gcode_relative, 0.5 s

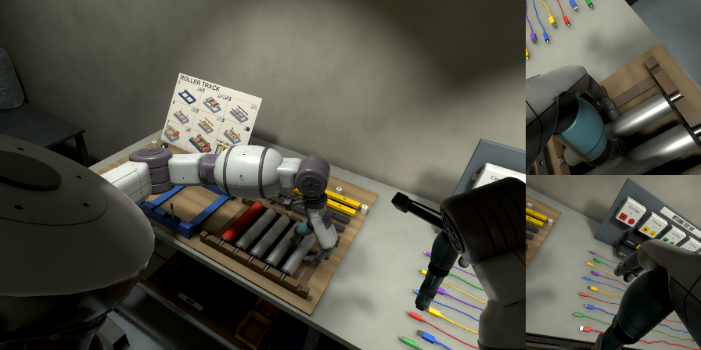R 635 -257 320, 0 0 -100, 100 0 0, 119, tips 21 -14 152, 30 130 154, 6 130 155. L 706 77 46, -9 39 -92, -22 89 40, 31, tips 21 -31 153, 30 -82 154, 6 -83 155. Base. Camera 128 -288 795, 59 56 -59, 72 -70 6

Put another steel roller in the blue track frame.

T2 G91 G1 X-0.7 Y2.5 Z22.0 A0.0 B0.0 C0.0 S13.1
T2 M100 (thumb) 1.4 -17.2 -5.3
T2 M100 (index) -0.6 12.2 -3.6
T2 M100 (middle) 0.7 7.1 -2.1
